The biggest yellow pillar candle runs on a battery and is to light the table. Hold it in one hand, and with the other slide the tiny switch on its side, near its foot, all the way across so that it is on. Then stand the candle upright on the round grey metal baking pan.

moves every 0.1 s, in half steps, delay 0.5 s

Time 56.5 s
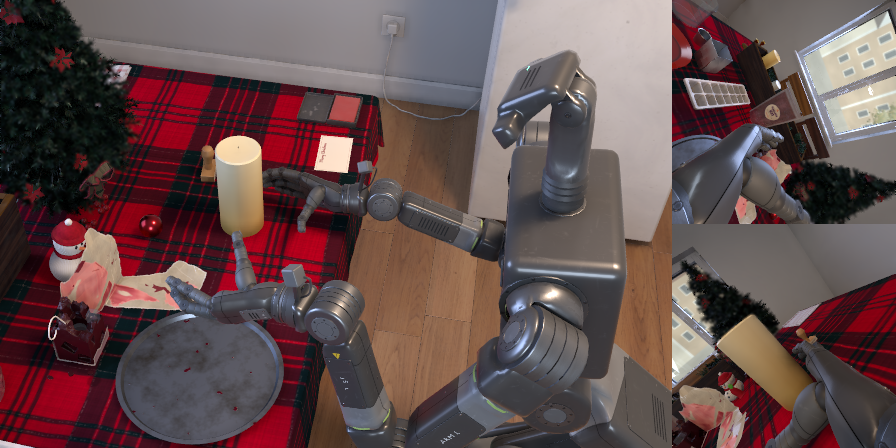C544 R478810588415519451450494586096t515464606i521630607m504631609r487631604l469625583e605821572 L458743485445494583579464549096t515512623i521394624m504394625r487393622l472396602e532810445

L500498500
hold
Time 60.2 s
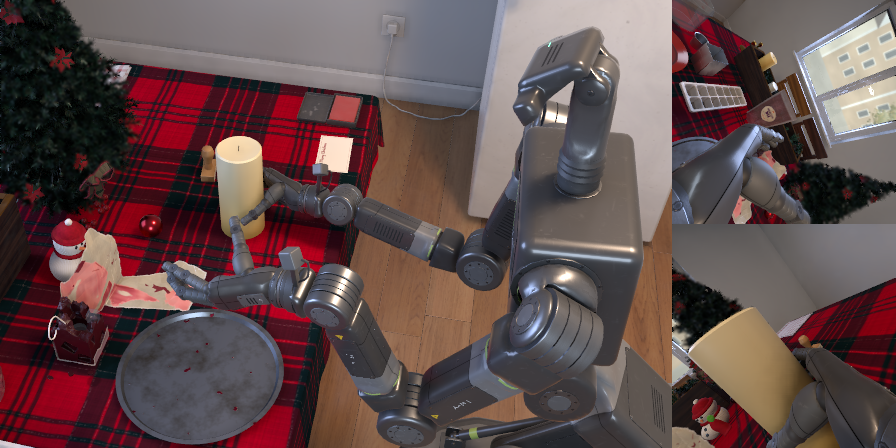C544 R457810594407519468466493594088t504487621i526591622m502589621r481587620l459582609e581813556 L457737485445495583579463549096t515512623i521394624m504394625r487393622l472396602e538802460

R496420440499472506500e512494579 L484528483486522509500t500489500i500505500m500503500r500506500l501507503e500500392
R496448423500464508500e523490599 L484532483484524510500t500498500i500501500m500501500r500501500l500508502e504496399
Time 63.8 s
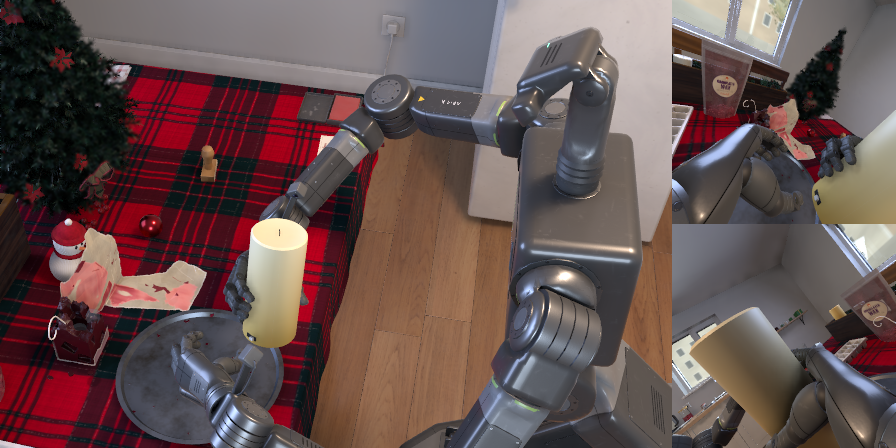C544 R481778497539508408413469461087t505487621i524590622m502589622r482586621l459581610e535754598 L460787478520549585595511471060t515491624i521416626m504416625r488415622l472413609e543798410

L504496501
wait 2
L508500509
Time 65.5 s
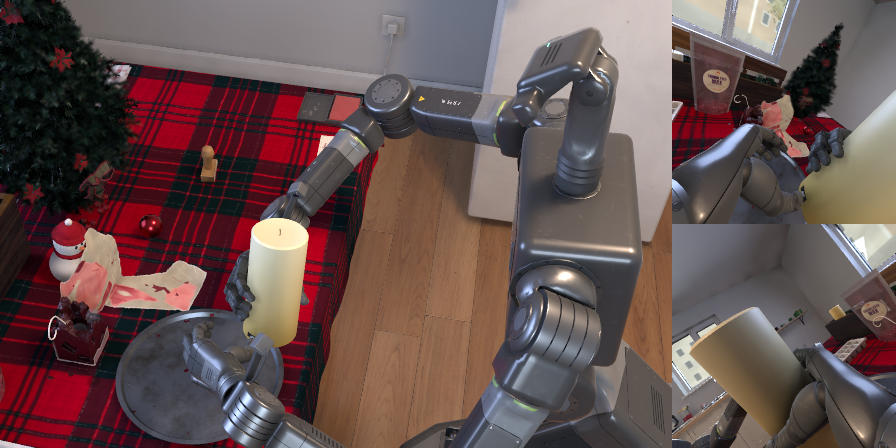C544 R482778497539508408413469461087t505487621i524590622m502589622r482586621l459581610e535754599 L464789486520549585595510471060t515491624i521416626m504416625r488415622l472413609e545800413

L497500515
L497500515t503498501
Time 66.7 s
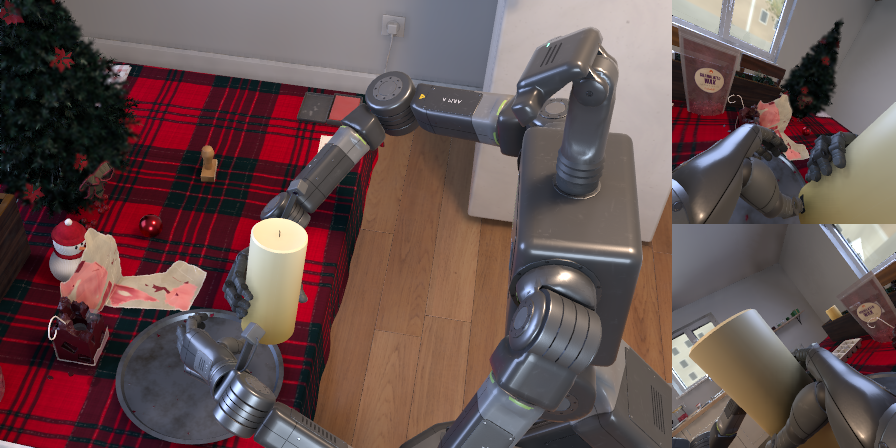C544 R481779499537510408413470462087t505486621i524590622m502588622r481586621l458581609e536753600 L461790491521549584595510470066t511496624i521416626m504416625r488415622l472413609e541800416

Lt510486500
Lt510486500
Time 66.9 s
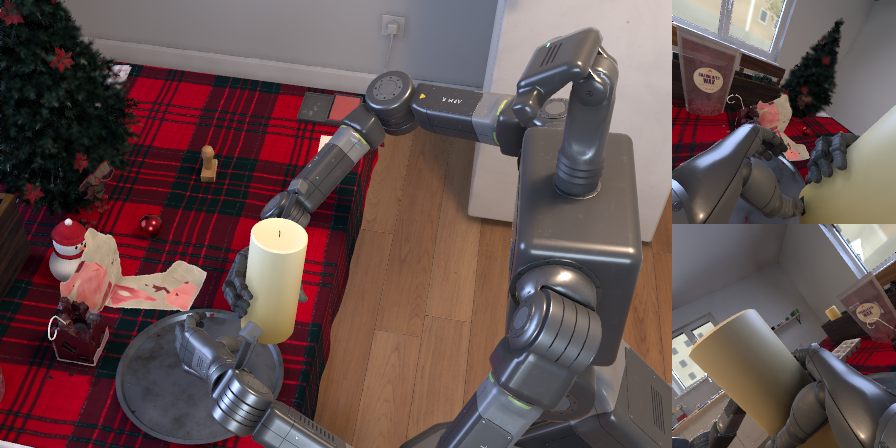C544 R481779499537510408412470462087t505486621i524590622m502588621r481586621l458581609e536753600 L460790491522549584595510470066t512497624i521416626m504416625r488415622l472413609e540799417

Lt510486500
L501498514t510486500
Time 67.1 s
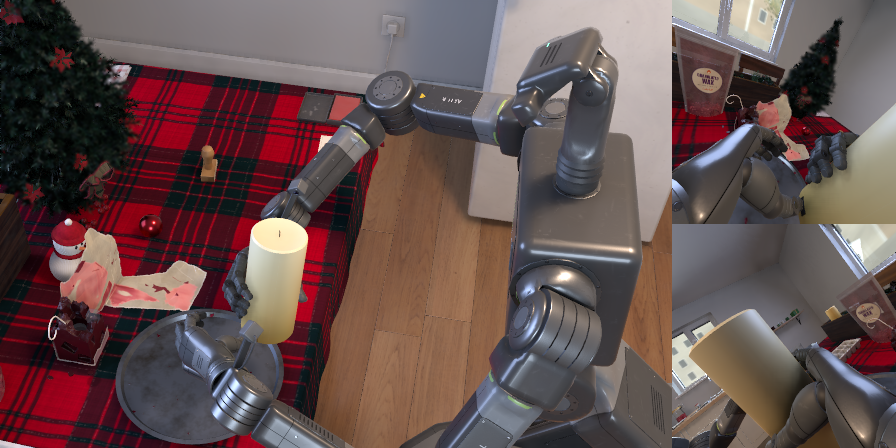C544 R481779499537510408412470462087t505486621i524590622m502588621r481586621l458581609e536753600 L460790491522550584595511470064t512495624i521416626m504416625r488415622l472413609e540799417

L500498512t510486500
L499496506t510485500
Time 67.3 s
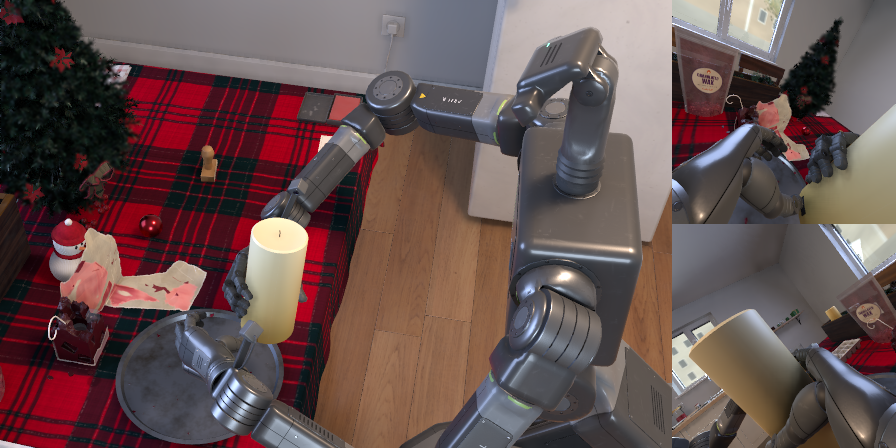C544 R481779499537510408412470462087t505486621i524590622m502588621r481586621l458581609e536753600 L460790491521550584595511470063t513493624i521416626m504416625r488415622l472413609e540799417

L501494496
L498492482t510484499
L496490470
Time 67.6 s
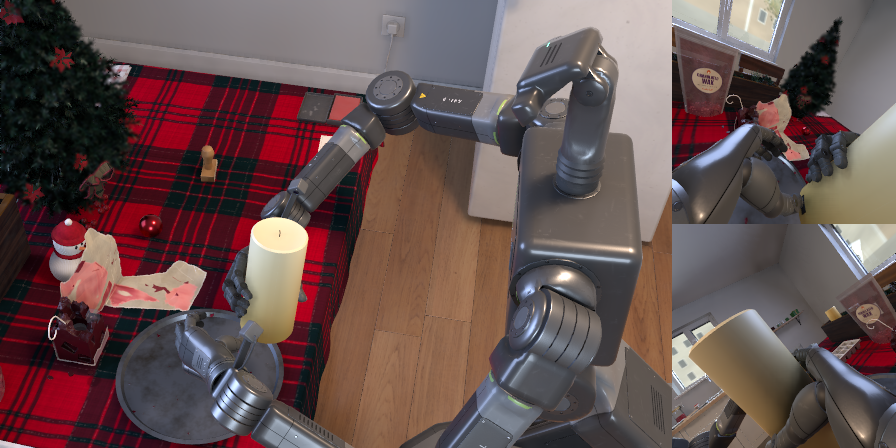C544 R480779499536510407412470462087t505486621i524590622m502588621r481586621l458581609e536753600 L460790491522550584595511469062t514493624i521416626m504416625r488415622l472413609e540799417

R510498490 L492486461
L493486457t500494500
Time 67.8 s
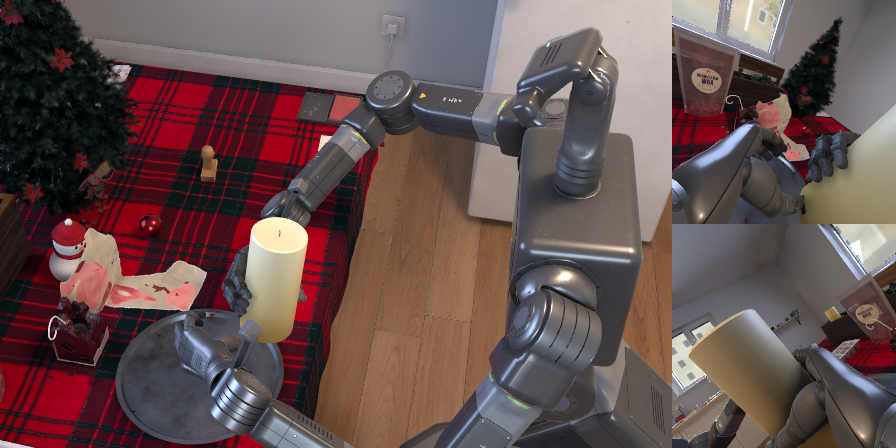C544 R480779499536511407412470462087t505486621i524590622m502588621r481586621l458581609e536753600 L460790492522550584595511469062t514493624i521416626m504416625r488415622l472413609e540799417

L495488456t493509501
L497490464t492511501
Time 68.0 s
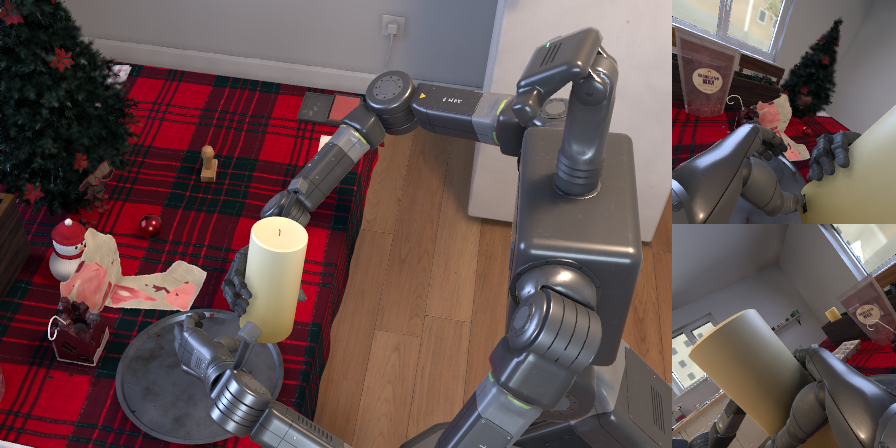C544 R480778499536510407413469462087t505487621i524590622m502588621r482586621l458582609e536753600 L460790491522550584595511469061t516492625i521416626m504416625r488415622l472413609e540799417

L497492474t494509500
L499494486
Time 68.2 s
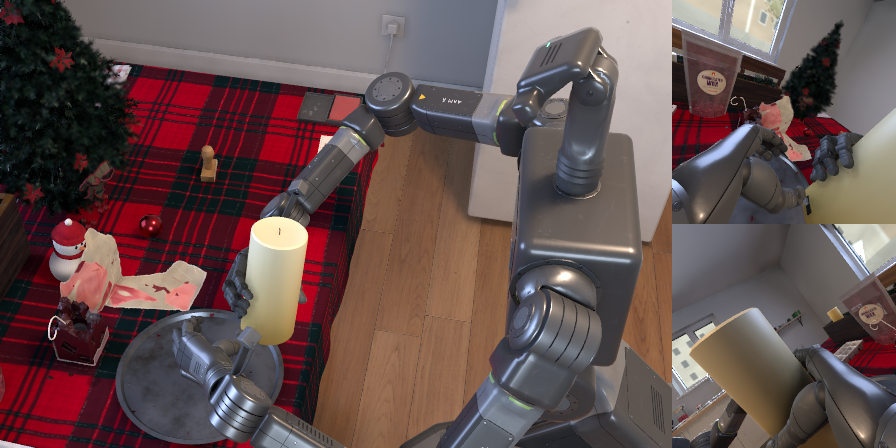C544 R481778497538509408413469461087t504487621i524590622m503589622r482586621l458581610e536753599 L459789487521549585595511470051t523482624i521416626m504416625r488415622l472413609e540799416

L501496494
hold
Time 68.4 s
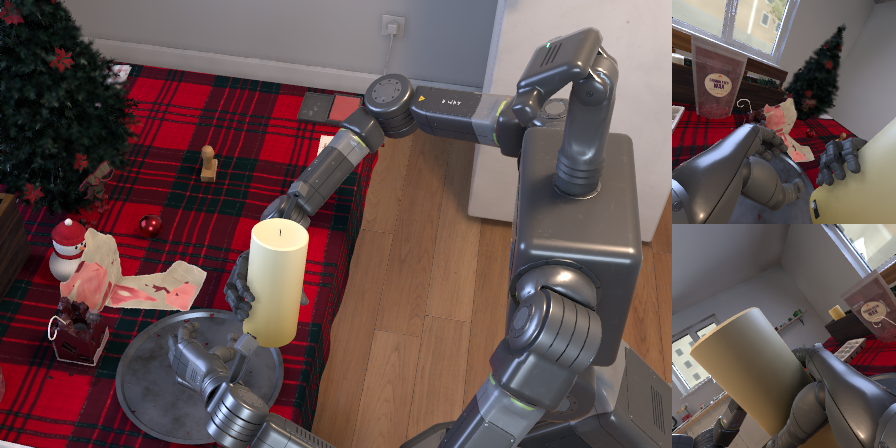C544 R481778497538508408413469461087t504487621i524590622m503589622r482586621l458581610e535754599 L458788483520549585595511471049t522480624i521416626m504416625r488415622l472413609e540798414

hold
hold
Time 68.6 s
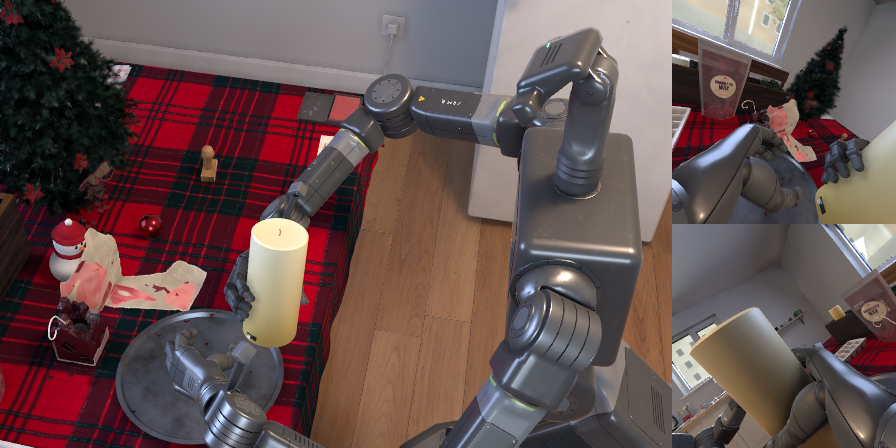C544 R481778497539508408413469461087t504487621i524590622m503589622r482586621l458581610e535754599 L458787479520549585595511471057t517488625i521416626m504416625r488415622l472413609e541797412

R484500499504504499500 L521492485
R461504498507510496500 L540486467
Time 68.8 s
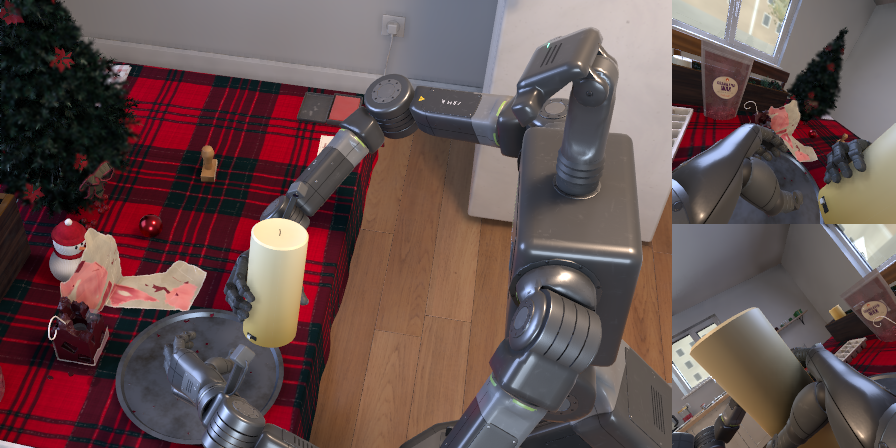C544 R481778497539508408413469461087t504487621i524590622m503589622r482586621l458581610e535754599 L457787478520549585595511471059t515490625i521416626m504416625r488415622l472413609e540797411

R436510495511516492500 L554482454
R421514492512520491500 L554480454
R411522492514524491500 L549482459
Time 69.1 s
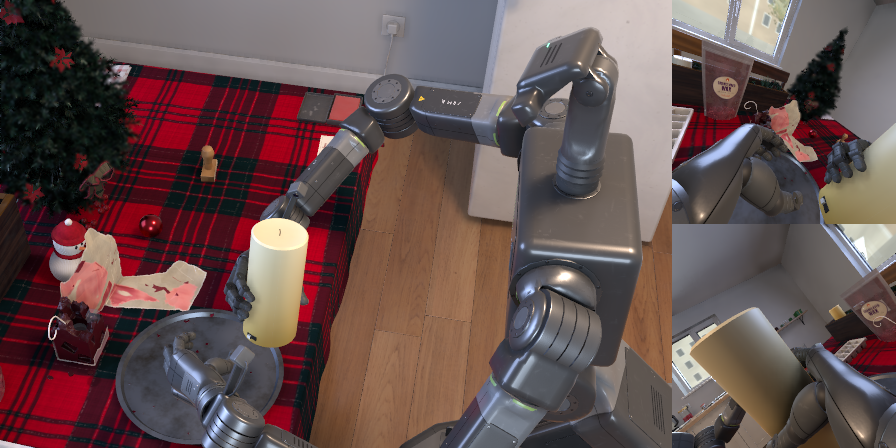C544 R481778497539508408413469461087t504487621i524590622m503589622r482586621l458581610e535754599 L457787478520549585595511471060t515490625i521416626m504416625r488415622l472413609e540797411

R407530495516524489500 L544484464
R414542497514524489500 L536488474
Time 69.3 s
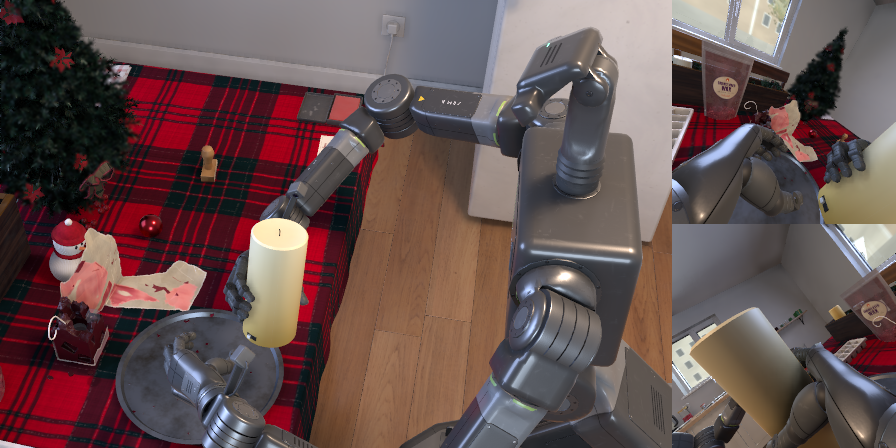C544 R480778497538508408413470461087t504487621i524590622m503589622r482586621l458581610e535754598 L458787477520549585595511471060t515490625i521416626m504416625r488415622l472413609e541797410

R420550498512522491500 L529490480
R447560499509516494500 L516494490
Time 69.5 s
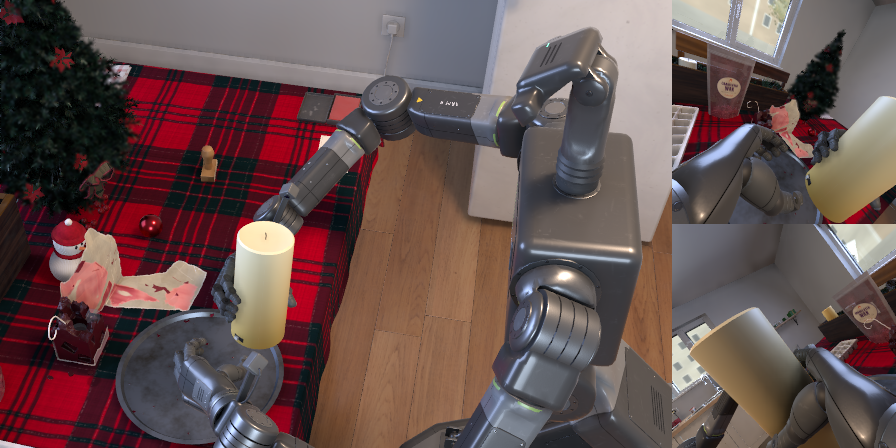C544 R474780496534511406410473465087t504487621i524590622m503589622r482586621l458581610e533753596 L463785473520549585595511471060t515490625i521416626m504416625r488415622l472413609e546797406

R469564498507510496500
R488564500
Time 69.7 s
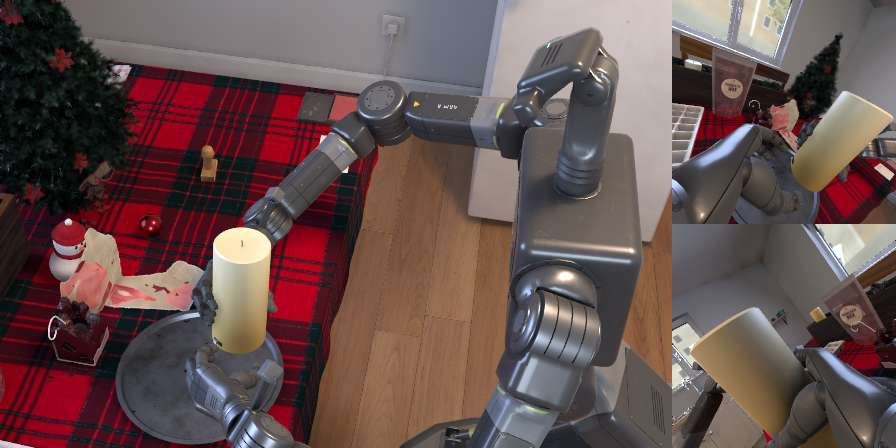C544 R465782495527514405407477471087t504487621i524590622m503589622r482586621l458581610e531753591 L468784468520549585595511471060t515490625i521416626m504416625r488415622l472413609e550797402

R498552500
R502538502
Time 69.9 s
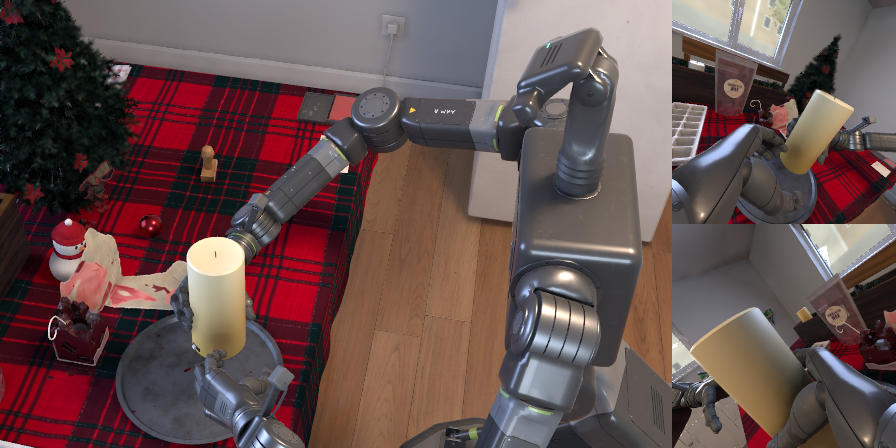C544 R455787494520518404404483477087t504487621i524590622m503589622r482586621l458581610e528754585 L472783465520549585595511471060t515490625i521416626m504416625r488415622l472413609e554797400

R502528502
R502512502
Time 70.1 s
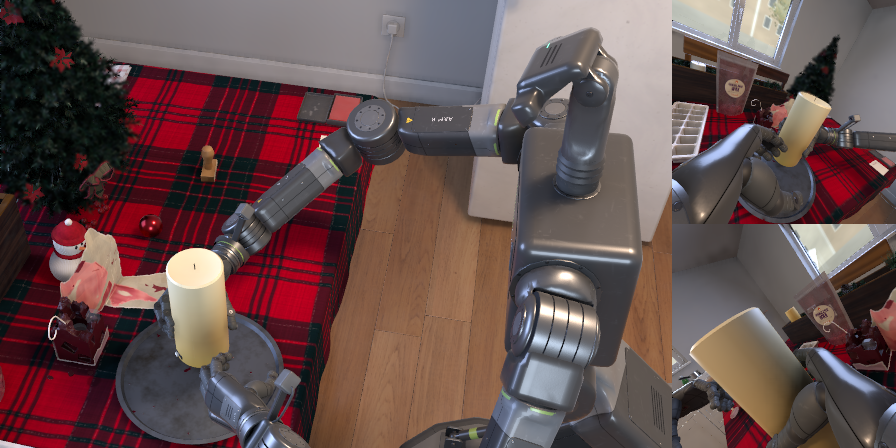C544 R449792494515521403403485482087t504487621i524590622m503589622r482586621l458581610e526756579 L474782464520549585595511471060t515490625i521416626m504416625r488415622l472413609e555796398

hold
hold
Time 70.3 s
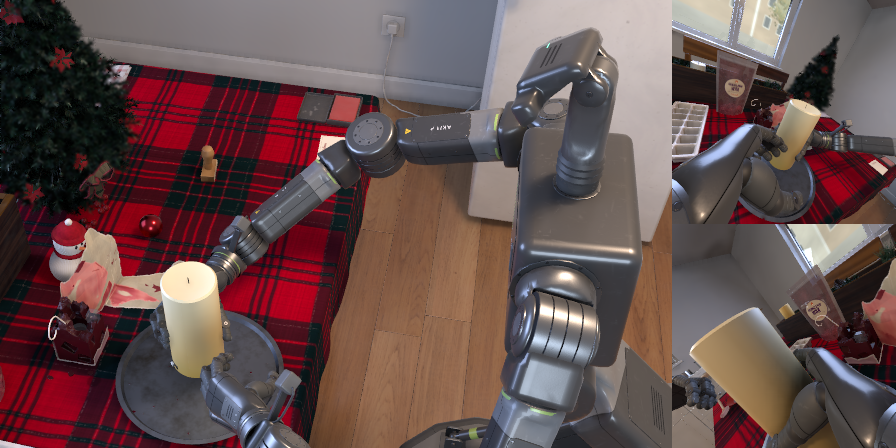C544 R447800494513522403402486483087t504487621i524590622m503589622r482586621l458581610e526760575 L474782464520549585595511471060t515490625i521416626m504416625r488415622l472413609e555796398

hold
hold
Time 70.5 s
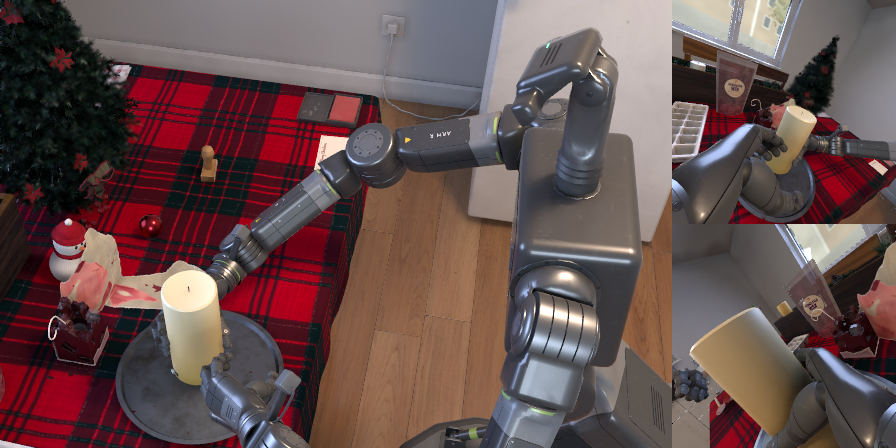C544 R447804494513522403402486484087t504487621i524590622m503589622r482586621l458581610e527763572 L474782464520549585595511471060t515490625i521416626m504416625r488415622l472413609e555796398

R502500502
R502506502
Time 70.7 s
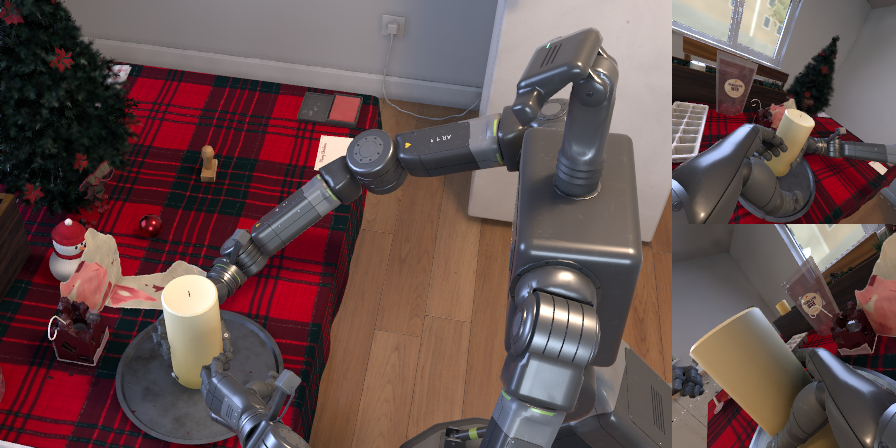C544 R447807494513522403402486484087t504487621i524590622m503589622r482586621l458581610e527765570 L474782464520549585595511471060t515490625i521416626m504416625r488415622l472413609e555796398

R502510502
R502508502
R503508504
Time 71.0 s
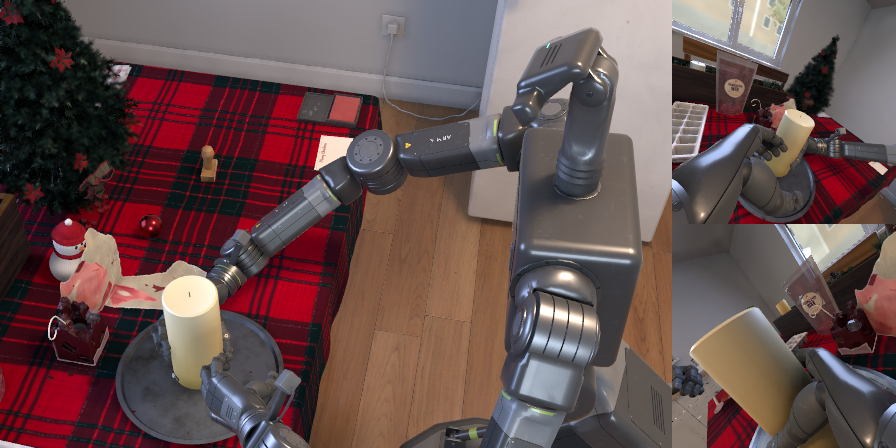C544 R447807494513522403402486484087t504487621i524590622m503589622r482586621l458581610e527765570 L474782464520549585595511471060t515490625i521416626m504416625r488415622l472413609e555796398

R502508502
R502496502
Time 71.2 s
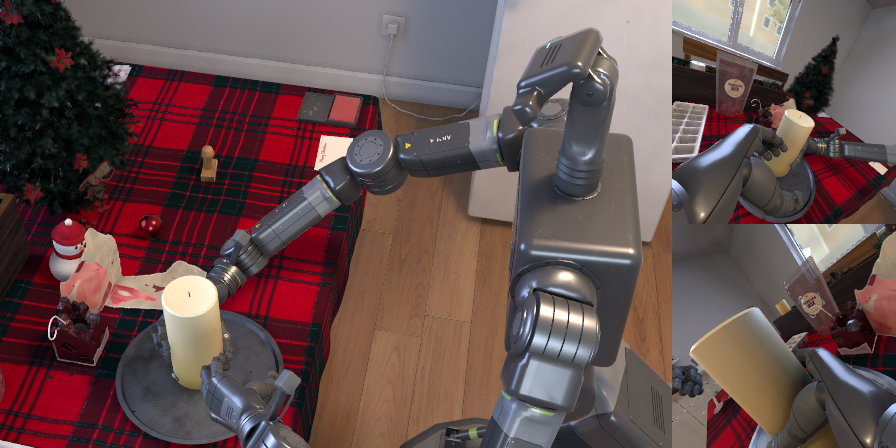C544 R447807494513522403402486484087t504487621i524590622m503589622r482586621l458581610e527765570 L474782464520549585595511471060t515490625i521416626m504416625r488415622l472413609e555796398

hold
hold
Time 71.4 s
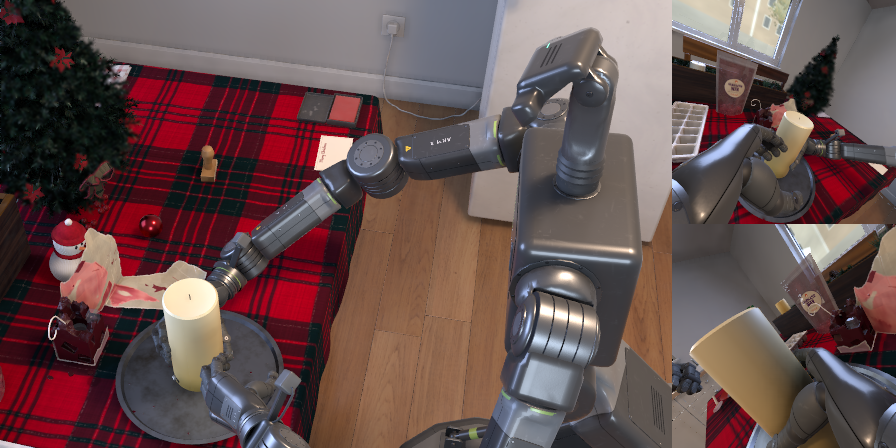C544 R447808494513522403402486484087t504487621i524590622m503589622r482586621l458581610e527766569 L474782464520549585595511471060t515490625i521416626m504416625r488415622l472413609e555796398

hold
hold
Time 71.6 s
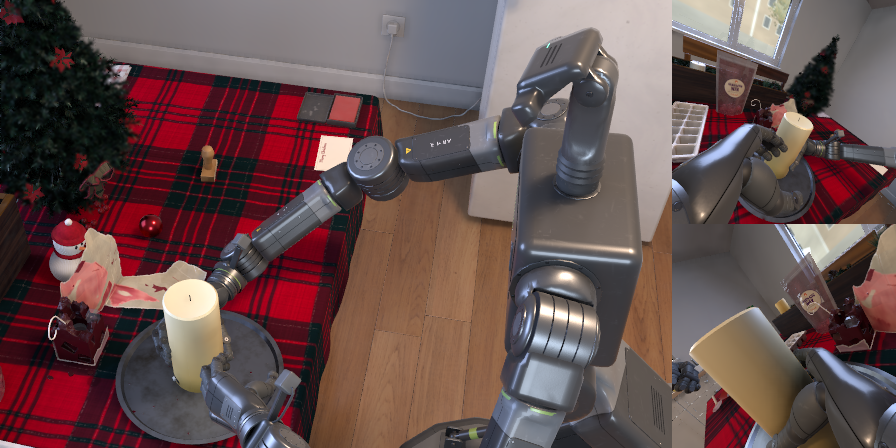C544 R447809494513522403402486484087t504487621i524590622m503589622r482586621l459581610e527767568 L474782464520549585595511471060t515490625i521416626m504416625r488415622l472413609e555796398

hold
Rt493515503i500504501m500504500r499506500l501502501
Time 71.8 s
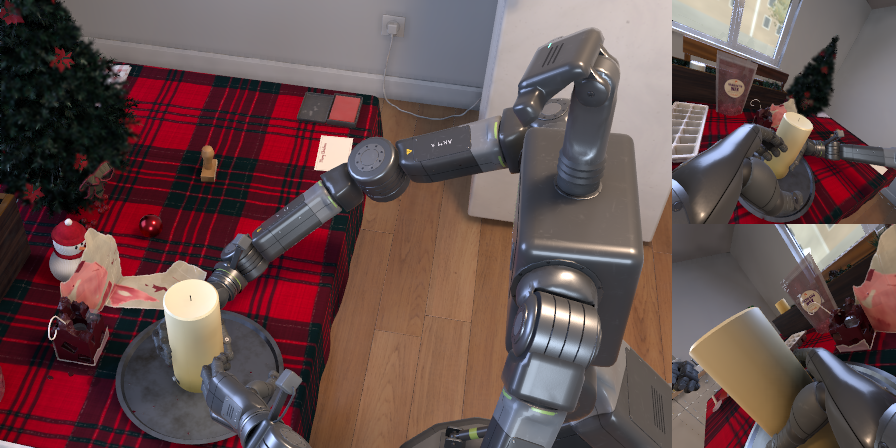C544 R447809494513523403402486484087t505487621i524590622m503589622r482586621l459581610e527767567 L474782464520549585595511471060t515490625i521416626m504416625r488415622l472413609e555796398

Rt490486491i500507500m500518499r499513500l498513497
Rt491486491i502518497m500518499r497518498l495514495
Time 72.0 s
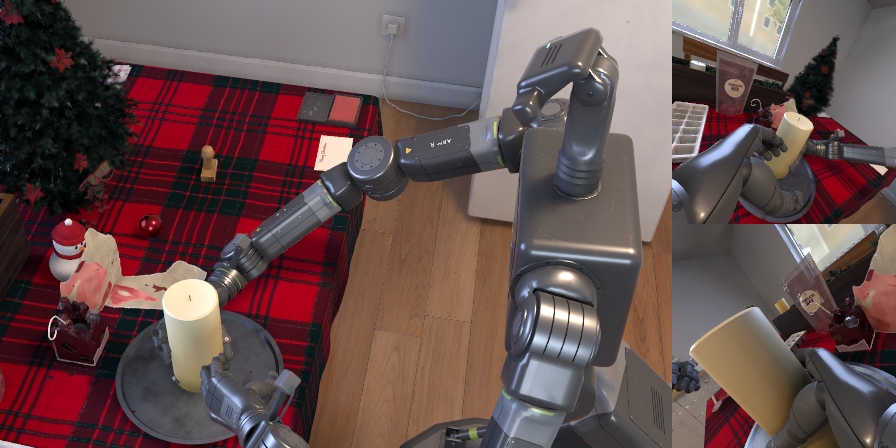C544 R447809494513522403402486484087t505487621i524590622m503589622r482586621l459581610e527767568 L474782464520549585595511471060t515490625i521416626m504416625r488415622l472413609e555796399

Rt495486491i504517495m500518497r497518496l496506497
Rt500494496i502517494m501518495r500518494l502509496
Rt501498499i499517492m501514497r503518493l506512494
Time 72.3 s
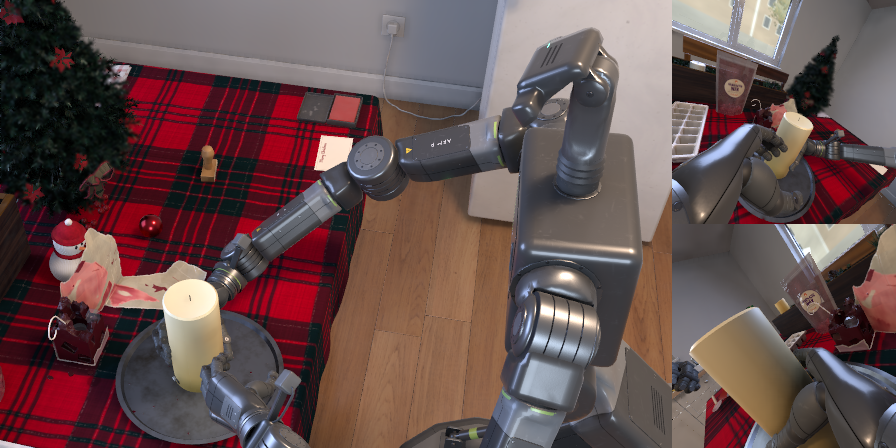C544 R447809494513522403402486484088t505486621i524590622m503589622r482586621l459581610e527767568 L474782464520549585595511471060t515490625i521416626m504416625r488415622l472413609e555796398

Ri498512495m501508499r505513495l505513493
Ri498507497m501504500r504508497l506512492
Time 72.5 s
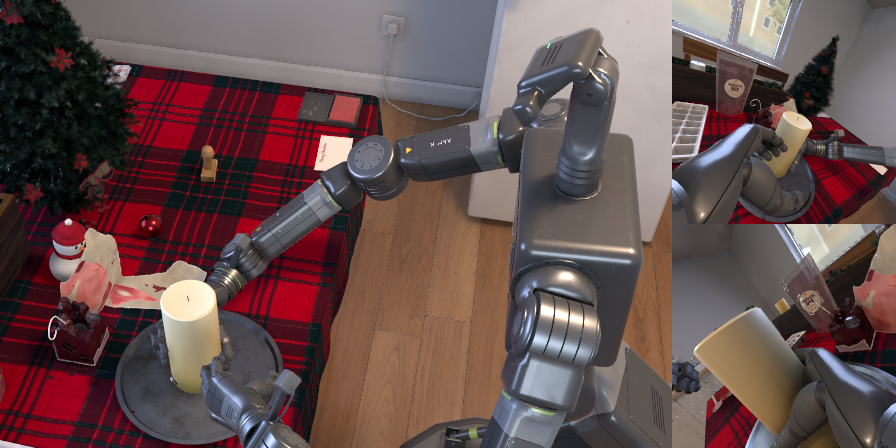C544 R447809494513522403402487484096t497481617i524597622m503601621r481596621l457590608e527767568 L474782464520549585595511471060t515490625i521416626m504416625r488415622l472413609e555796398

Ri499504499m500504501r502506498l504512491
Ri499504499m500504501r501505498l502511490
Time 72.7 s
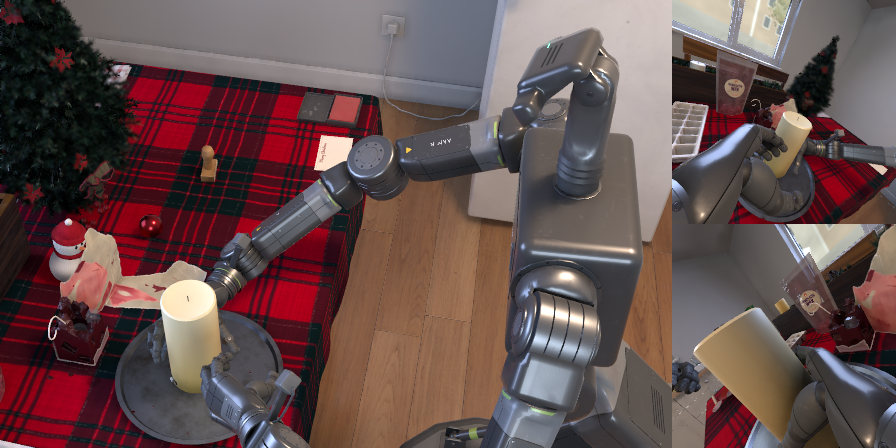C544 R447809494513523403402486484096t495472612i527610619m503611620r479608618l454595606e527766568 L474782464520549585595511471060t515490625i521416626m504416625r488415622l472413609e555796398

Ri500504499m500505500r500505498
Rt500501501i500505497m500506499r500505497
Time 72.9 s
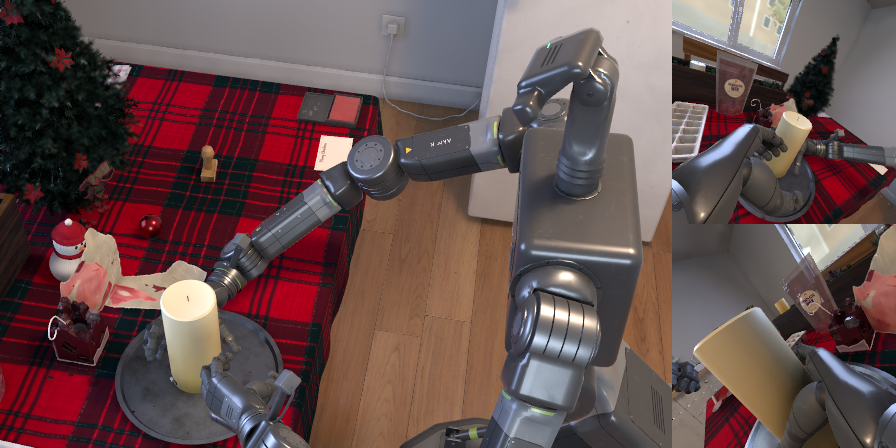C544 R447809494513523403402486484096t496471611i526621614m504622617r481620614l459604602e527767568 L474782464520549585595511471060t515490625i521416626m504416625r488415622l472413609e555796398

Ri500504497m500506498r500504498
R499496516m500506498l501501500 Lt500506500i500494500m500494501r500494500l501498500
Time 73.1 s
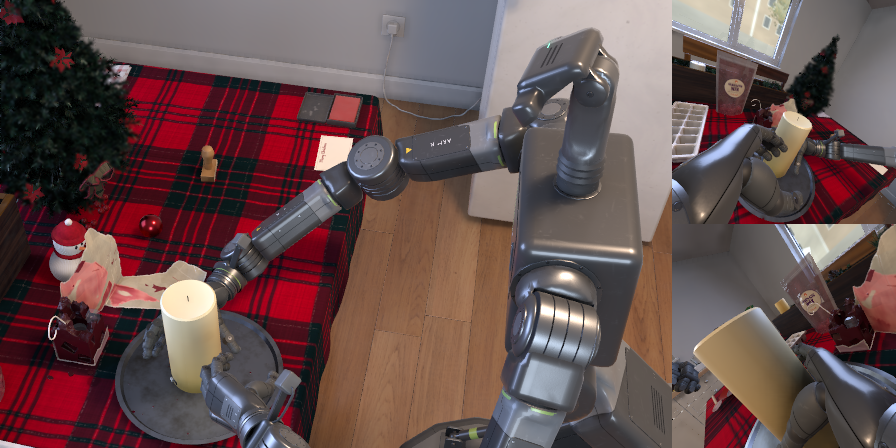C544 R447809494513523403402486484096t496472612i525625612m504624618r484625612l462611597e527767568 L474782464520549585595511471060t515490625i521416626m504416625r488415622l472413609e555796398

R496492542m500506498 Lt500511500i500489500m500489501r500489500l500493498
R492486571m500505497 Lt500516500i500485500m500485500r500485500l500489496
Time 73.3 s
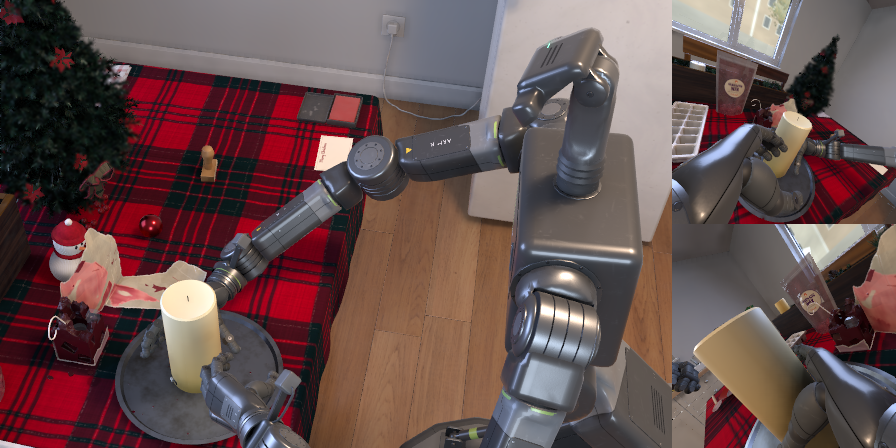C544 R447809494513523403402486484096t496471612i525628611m504627618r484629611l463619590e527767568 L474782464520549585595511471060t515490625i521416626m504416625r488415622l472413609e555796398

R488478592504500499500m500503498 Ll499489495
R488468599510500498500m500501499
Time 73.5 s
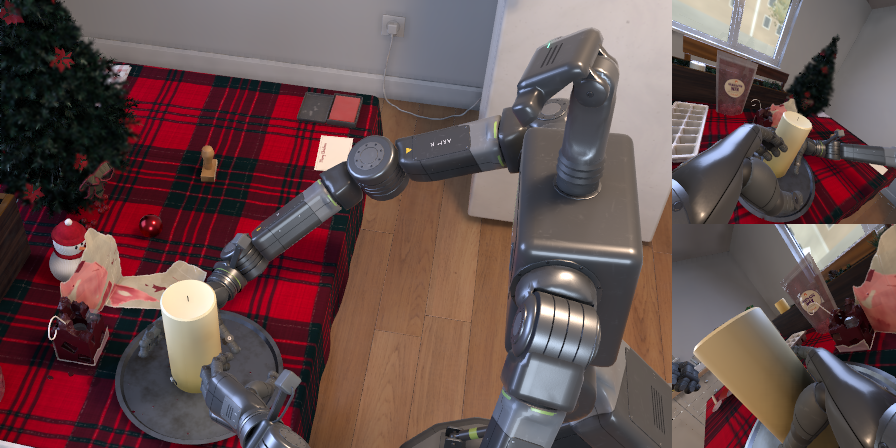C544 R447809494513523403402486484096t496473613i525631610m504632617r484632609l463620588e527767568 L474782464520549585595511471060t515490625i521416626m504416625r488415622l472413609e555796398

R487452597520502496500 Li500499500
R491442584527502494500 Lr500499500l500499500
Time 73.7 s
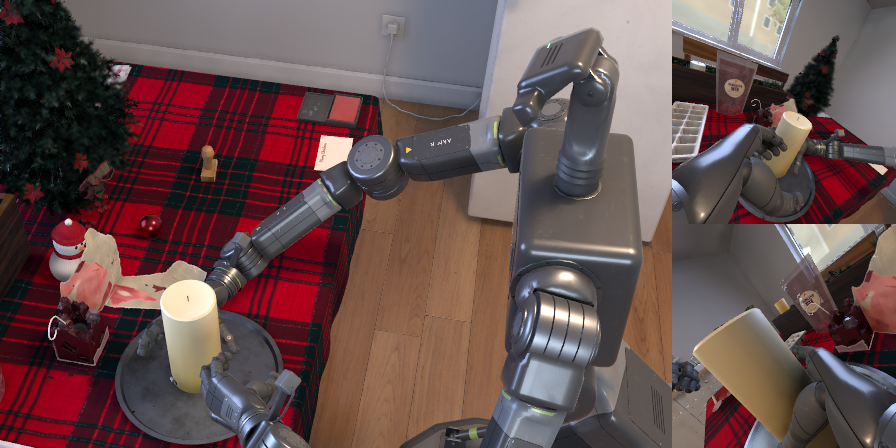C544 R446809495513523403402487484096t496474614i525632609m504636616r484634608l463621588e527767568 L474782464520549585595511471067t515494625i521412626m504412626r488412622l473411609e555796398

R493438567531502494500
R496444550531502494500
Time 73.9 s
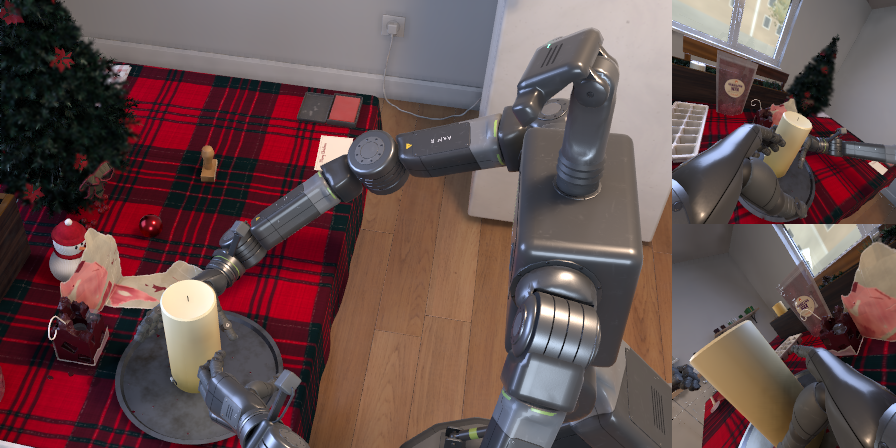C544 R445807503513523403402486484096t496474614i525632609m504639614r484634608l464621588e527766571 L474782464520549585595511471088t515505625i521401626m504402626r487401622l472404606e555796398

R496450540529502494500
R495458534525500495500
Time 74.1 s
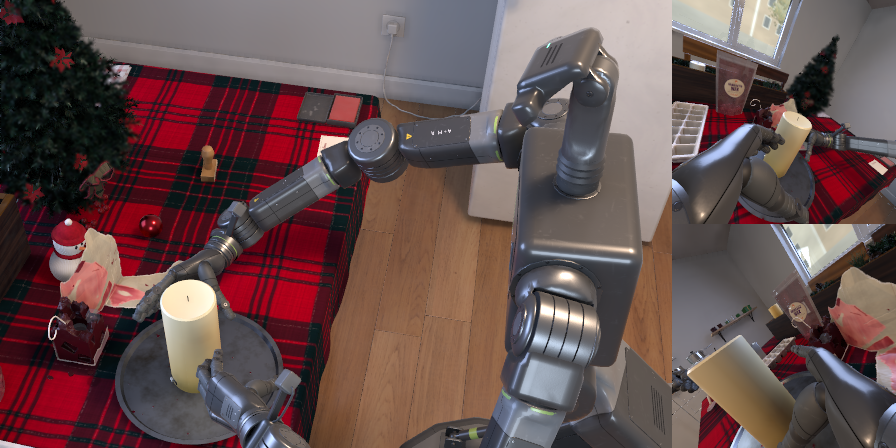C544 R443805513513527405402488483096t496474614i525632609m504639614r484634608l464621588e527763576 L474782464520549585595511471093t515508624i521399626m504399625r487399622l472400604e555796399

R497464527520500496500
R498474521514500497500
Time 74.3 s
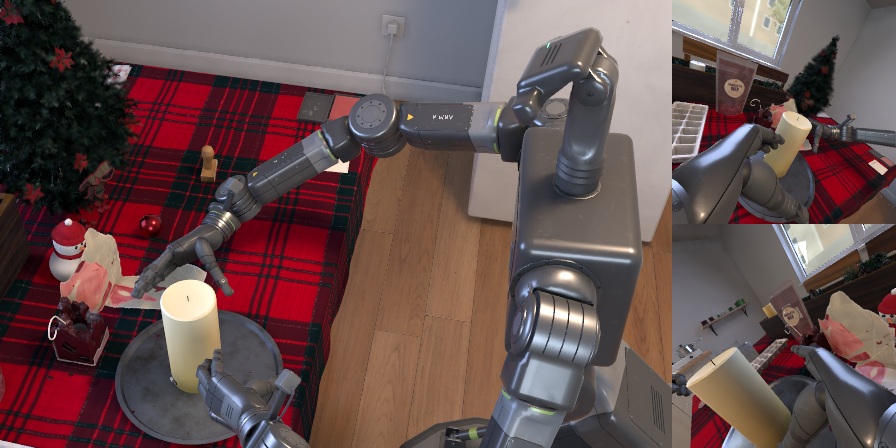C544 R442799521513536408402492483096t496474614i525632609m504639614r484634608l464621588e527754584 L474782464520549585595511471094t515508624i521399626m504399625r487398622l472399604e555796398

hold
hold
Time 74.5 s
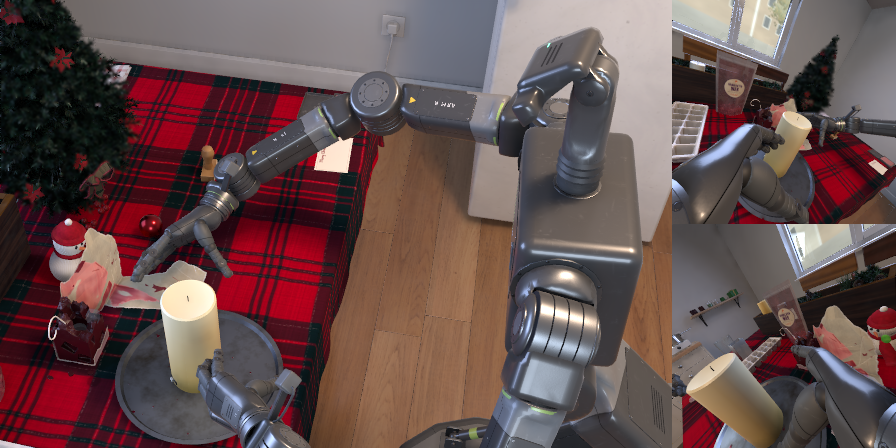C544 R441794526513545412401496484096t496474614i525632609m504639614r484634608l464621588e527745588 L474782464520549585595511471094t515508624i521399626m504399625r487398622l472399604e555796398

hold
hold
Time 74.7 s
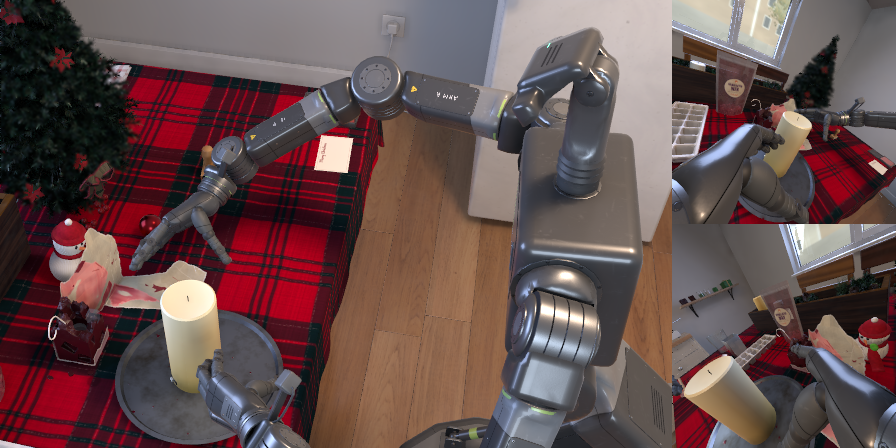C544 R441791529513552416401499483096t496474614i525632609m504639614r484634608l464621588e527738590 L474782464520549585595511471094t515508624i521399626m504399625r487398622l472399604e555796398

hold
hold
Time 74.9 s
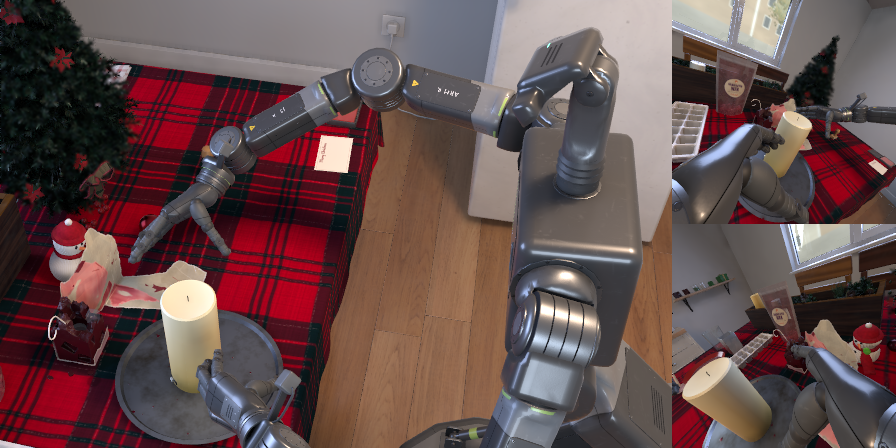C544 R440789531514556418401500484096t496474614i525632609m504639614r484634608l464621588e527733590 L474782464520549585595511471094t515508624i521399626m504399625r487398622l472399604e555796398

hold
hold
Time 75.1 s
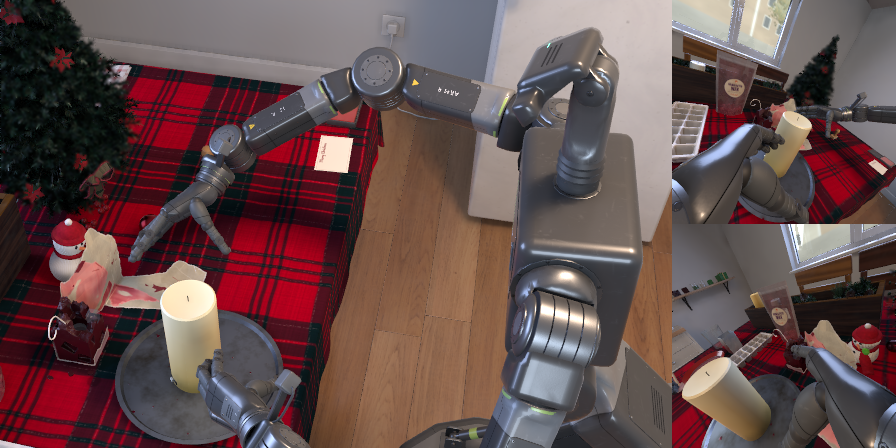C544 R440789531514556418401501484096t496474614i525632609m504639614r484634608l464621588e527733590 L474782464520549585595511471094t515508624i521399626m504399625r487398622l472399604e555796398

hold
hold
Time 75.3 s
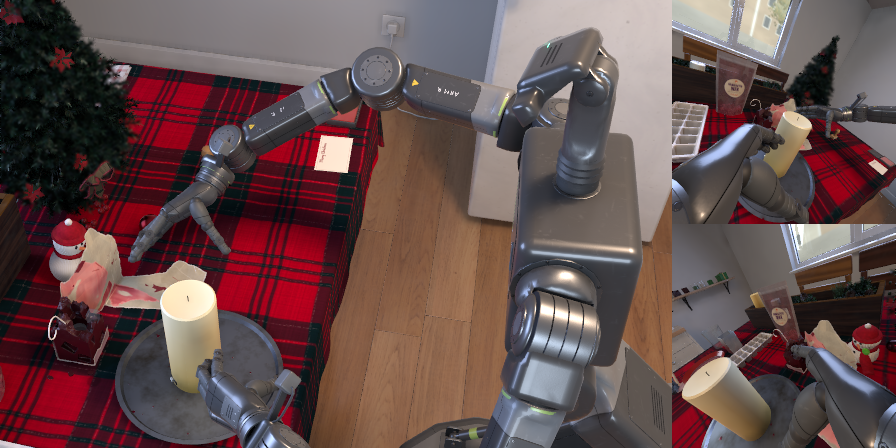C544 R440789531514556418401500484096t496474614i525632609m504639614r484634608l464621588e527733590 L474782464520549585595511471094t515508624i521399626m504399625r487398622l472399604e555796398

hold
hold
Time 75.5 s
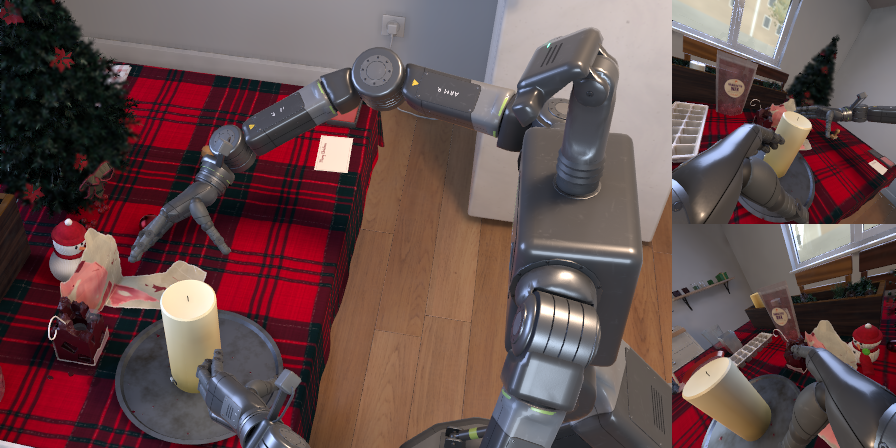C544 R440789531514556418401500484096t496474614i525632609m504639614r484634608l464621588e527733590 L474782464520549585595511471094t515508624i521399626m504399625r487398622l472399604e555796398

hold
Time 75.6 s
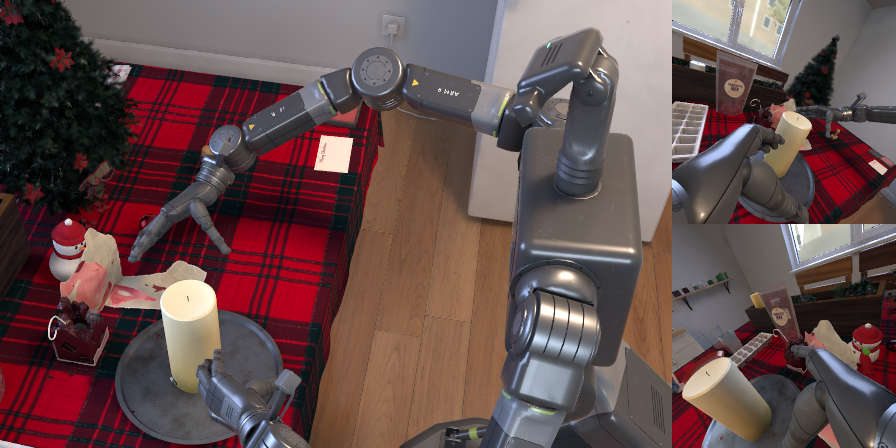C544 R440789531514556418401500484096t496474614i525632609m504639614r484634608l464621588e527733590 L474782464520549585595511471094t515508624i521399626m504399625r487398622l472399604e555796398

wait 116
Rt500498499
done
